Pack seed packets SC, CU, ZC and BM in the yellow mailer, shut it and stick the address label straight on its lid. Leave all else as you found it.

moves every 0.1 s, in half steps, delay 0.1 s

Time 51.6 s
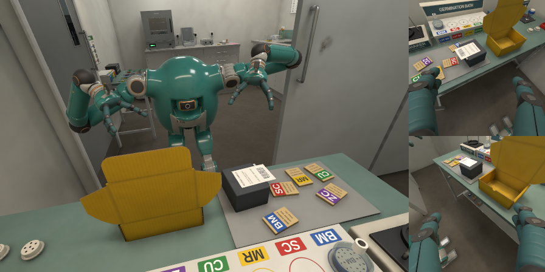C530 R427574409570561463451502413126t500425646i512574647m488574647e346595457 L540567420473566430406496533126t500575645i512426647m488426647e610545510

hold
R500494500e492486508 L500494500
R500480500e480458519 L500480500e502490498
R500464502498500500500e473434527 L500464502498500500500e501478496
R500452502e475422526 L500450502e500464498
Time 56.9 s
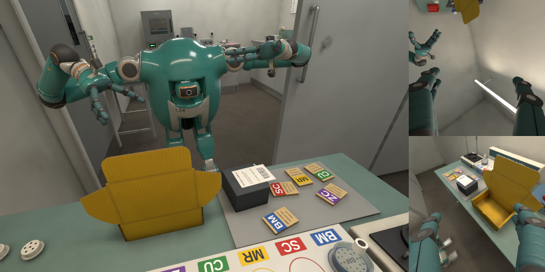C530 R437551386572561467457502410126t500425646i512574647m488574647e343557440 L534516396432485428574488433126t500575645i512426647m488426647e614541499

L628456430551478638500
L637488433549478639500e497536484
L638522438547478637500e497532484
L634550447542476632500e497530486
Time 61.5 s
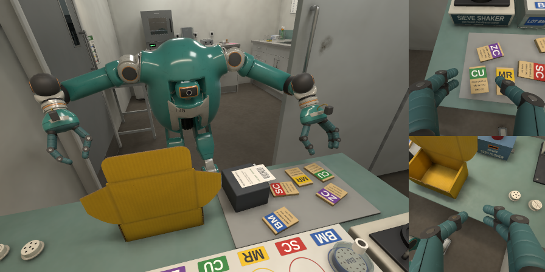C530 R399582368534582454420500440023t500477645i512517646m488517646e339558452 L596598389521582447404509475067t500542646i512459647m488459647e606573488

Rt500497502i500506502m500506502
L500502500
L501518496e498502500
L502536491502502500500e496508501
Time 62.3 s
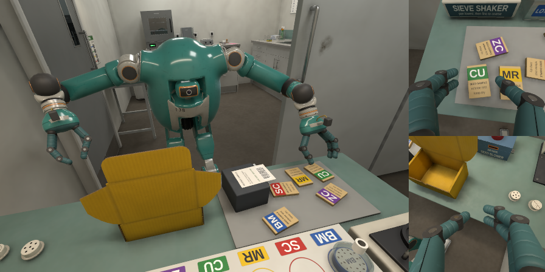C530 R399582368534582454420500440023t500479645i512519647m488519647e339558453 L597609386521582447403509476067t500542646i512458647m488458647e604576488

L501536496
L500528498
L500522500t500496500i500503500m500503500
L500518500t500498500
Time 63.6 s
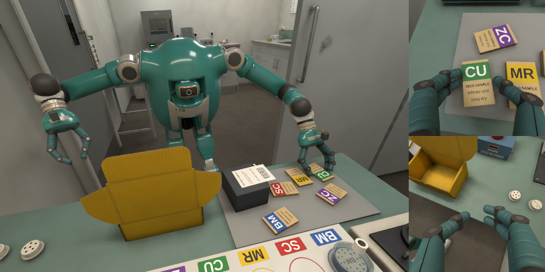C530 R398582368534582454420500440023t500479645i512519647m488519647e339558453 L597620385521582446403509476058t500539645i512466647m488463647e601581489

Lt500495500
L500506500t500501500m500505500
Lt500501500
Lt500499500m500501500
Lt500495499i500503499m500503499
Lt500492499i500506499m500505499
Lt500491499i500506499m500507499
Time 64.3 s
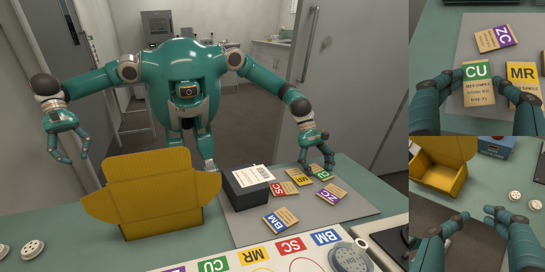C530 R399582368534582454420500440023t500479645i512519647m488519647e339558453 L597620385521582447403509476053t500537645i512469647m488464647e601581489

Lt500493499m500508499
L500504500500500502500t500494499i500504499m500509499
Lm500510499
Li500503500
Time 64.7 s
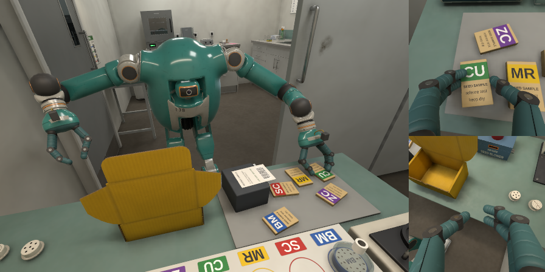C530 R399582368534582454420500440023t500479645i512519647m488519647e339558453 L597620385521582447403509476045t500531645i512475645m488464646e601581489

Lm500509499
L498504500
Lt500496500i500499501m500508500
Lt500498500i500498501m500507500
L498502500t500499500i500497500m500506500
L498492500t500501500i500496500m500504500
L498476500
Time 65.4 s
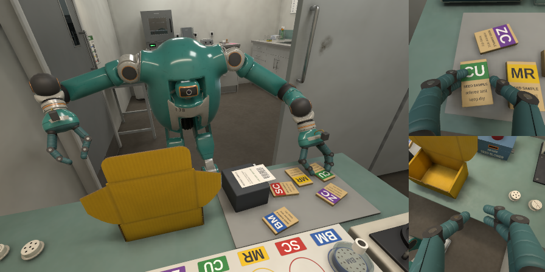C530 R399582368534582454420500440023t500479645i512519647m488519647e339558453 L597620385521582447403509476045t500532645i512476646m488464647e601581489

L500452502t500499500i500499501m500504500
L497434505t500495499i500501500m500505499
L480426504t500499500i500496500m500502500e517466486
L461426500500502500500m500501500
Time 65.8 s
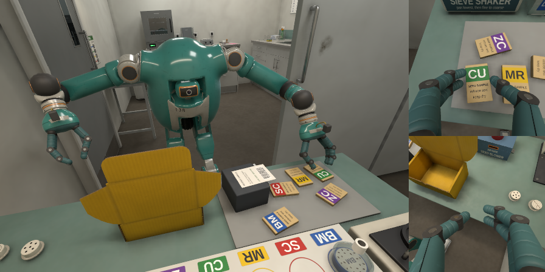C530 R399582368534582454420500440023t500479645i512519647m488519647e339558453 L597611386521582447403509476043t500531645i512474647m488468646e603578488

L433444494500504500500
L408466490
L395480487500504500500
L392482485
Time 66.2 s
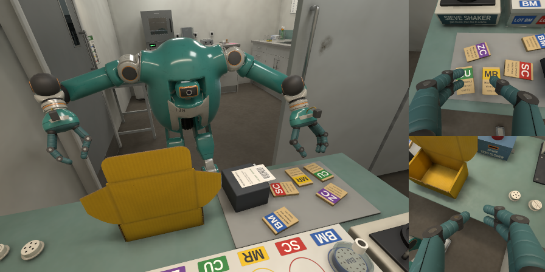C530 R399582368534582454420500440023t500479645i512519647m488519647e339558452 L583598385520582446403509478045t500531645i512470646m488469646e603575480

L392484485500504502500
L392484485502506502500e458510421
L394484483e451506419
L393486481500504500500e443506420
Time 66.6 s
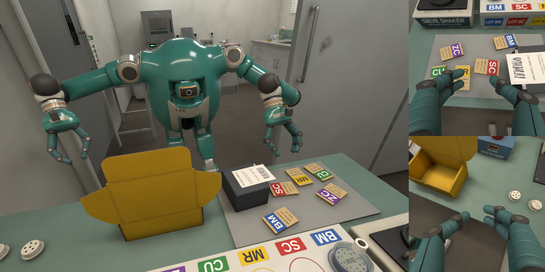C530 R399582368534582454420500441024t500479645i512519647m488519647e339558452 L557594382518582446402509481045t500532645i512470646m488469646e592579459

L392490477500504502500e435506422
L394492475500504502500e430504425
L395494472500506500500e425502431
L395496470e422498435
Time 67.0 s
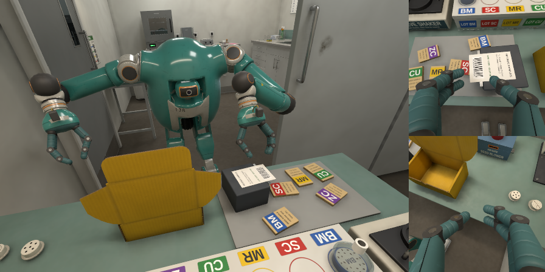C530 R399582368534582454420500441024t500479645i512519647m488519647e339558452 L536592377516582445402509484045t500532645i512469646m488469646e581580446

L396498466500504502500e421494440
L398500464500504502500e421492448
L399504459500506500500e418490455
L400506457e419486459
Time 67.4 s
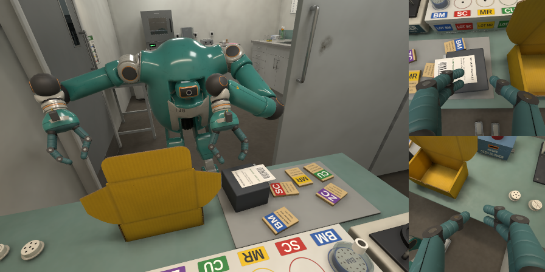C530 R399582368534582454420500441024t500479645i512519647m488519647e339558452 L513591370515582445401509487045t500532645i512469646m488469646e563579433

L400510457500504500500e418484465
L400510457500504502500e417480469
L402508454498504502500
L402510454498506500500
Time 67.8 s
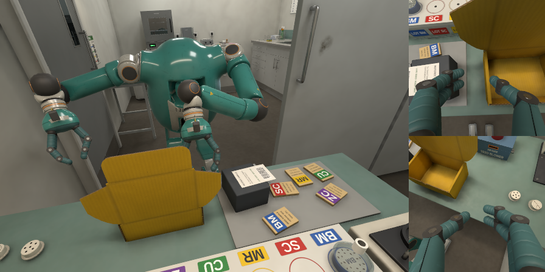C530 R399582368534582454420500441024t500479645i512519647m488519647e339558452 L488593359513583445401509490045t500532645i512469646m488469646e539573423

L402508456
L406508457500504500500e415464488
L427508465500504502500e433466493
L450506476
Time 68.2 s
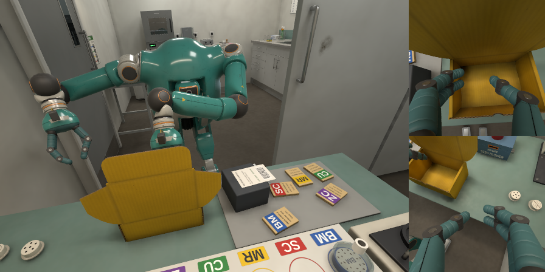C530 R399582368534582454420500441024t500479645i512519647m488519647e339558452 L470595351512582445401509493045t500532645i512469646m488469646e524568421

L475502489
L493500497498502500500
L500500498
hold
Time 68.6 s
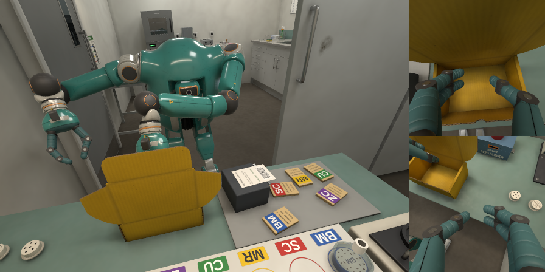C530 R399582368534582454420500440024t500479645i512519647m488519647e339558452 L463596348511582444401509494045t500532645i512469646m488469646e517565420

L500500500
L502498502t500505500i500495500m500496500
L520498506500498500500t500513500i500487500m500487500
L544496513m500488500
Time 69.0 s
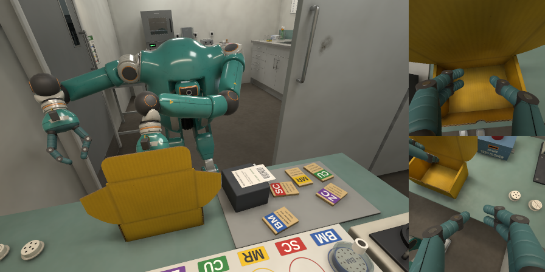C530 R399582368534582454420500440024t500479645i512519647m488519647e339558452 L463596348511582444401509494047t500533645i512469646m488468646e518565420

L572494521500496500500
L592490527500496500500e585526505
L601490531500496500500e592522510
L602490533502496500500e590522517
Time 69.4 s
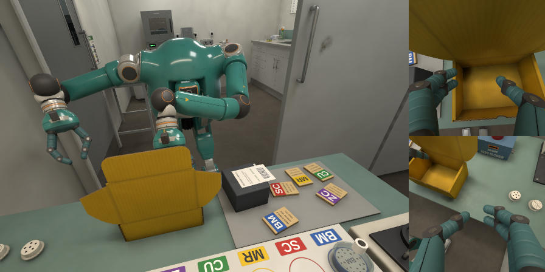C530 R399582368534582454420500440024t500479645i512519647m488519647e339558453 L477594352512582444401509492070t500544645i512457646m488457646e531570421

L603490530502496500500e585520522
L603490530500494500500e583516524
L603490530e582514529
L604492532502496498500e580512535
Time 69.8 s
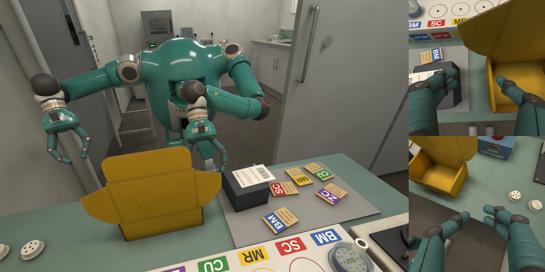C530 R399582368534582454420500440024t500479645i512519647m488519647e339558453 L500592359513582444401508489070t500544645i512457646m488457646e551575426

L604494532502496498500e579508540
L602498533500494500500e578506544
L602502533500494500500e577508550
L603502530e574504555
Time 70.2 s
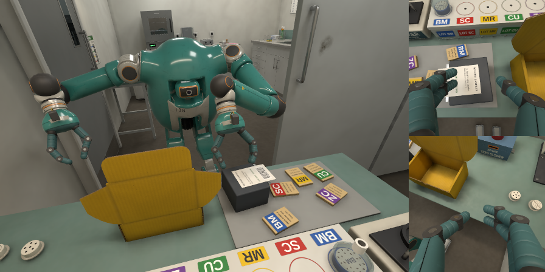C530 R399582368534582454420500440024t500479645i512519647m488519647e339558453 L525591367515582445401509485070t500544645i512457646m488457646e573578438

L603504530502496500500e571502562
L604506532502494498500e568498567
L604510532500494498500e565496571
L601514531500496500500e563496578
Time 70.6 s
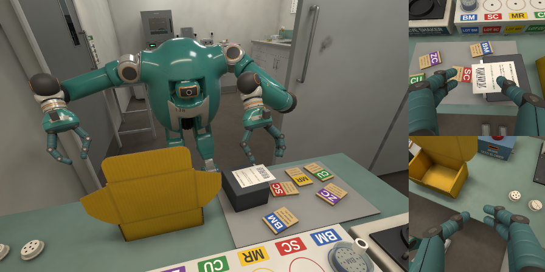C530 R399582368534582454420500440024t500479645i512519647m488519647e339558453 L545591373517582446402509482070t500544645i512457646m488457646e585578448

L601514531500496500500e557492580
L602514533500496498500e551488581
L602516533500496498500e547486582
L601514531500496500500e541482581
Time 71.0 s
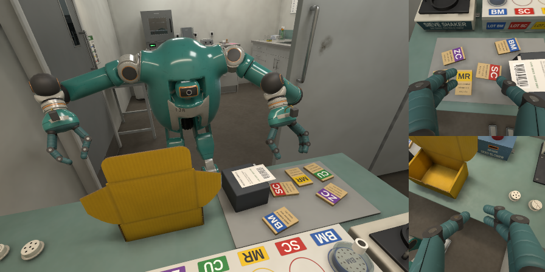C530 R399582368534582454420500440024t500479645i512519647m488519647e339558453 L567595380519582446403509479070t500544645i512457646m488457646e598576466

L601514531500494500500
L597514530
L577514524500496498500
L555508516
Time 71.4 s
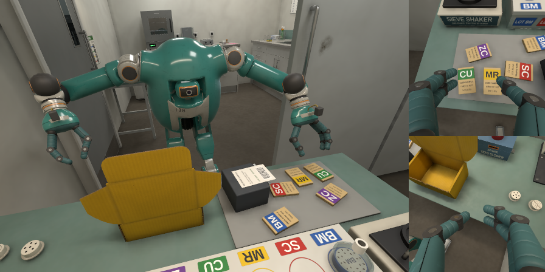C530 R399582368534582454420500440024t500479645i512519647m488519647e339558453 L592598387521582447403509476070t500544645i512457646m488457646e606572486

L528504508
hold
hold
L498500500
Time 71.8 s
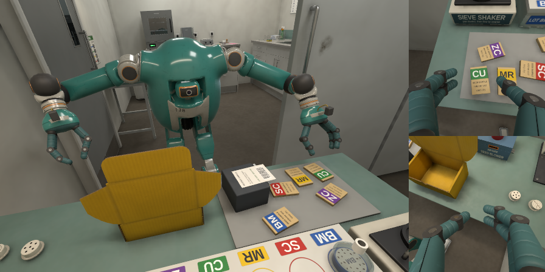C530 R399582368534582454420500440024t500479645i512519647m488519647e339558453 L597599389522582447404510475070t500544645i512457646m488457646e607571488

hold
hold
L501520496
L501540494
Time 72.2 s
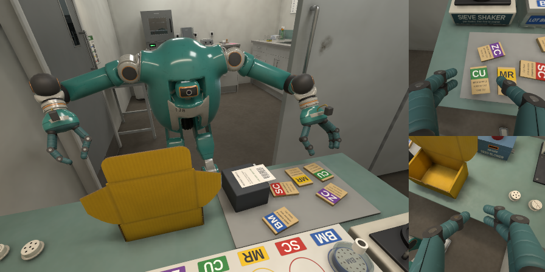C530 R399582368534582454420500440024t500479645i512519647m488519647e339558453 L597599389522582447404510475070t500544645i512457646m488457646e607571488

L502556491502500500500
L502562489e490522500
L502558491
L503548495
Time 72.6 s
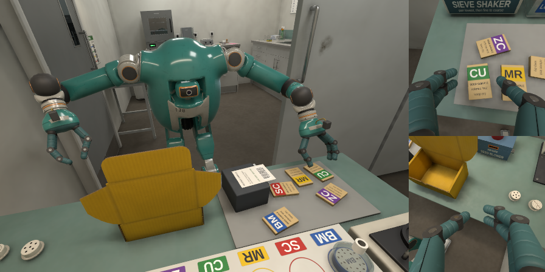C530 R399582368534582454420500440024t500479645i512519647m488519647e339558453 L597612387522582448404510475070t500544645i512457646m488457646e604576488

L502536498
L500526498t500496500i500504500m500504500
L500522498i500503500m500503500
L500520500i500503500m500503500
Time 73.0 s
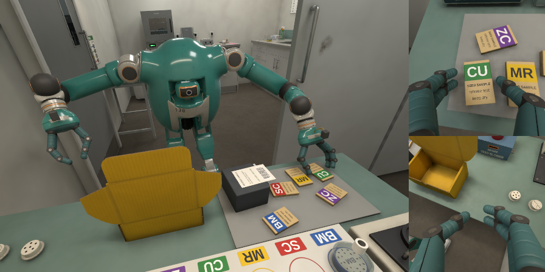C530 R399582368534582454420500440024t500479645i512519647m488519647e339558452 L597619386522582448404510475067t500543645i512458646m488458646e603580489

L500512502t500497500i500502500m500502500
Lt500494500i500505500m500505500
Lt500499500i500501500m500501500
L502510502t500500501
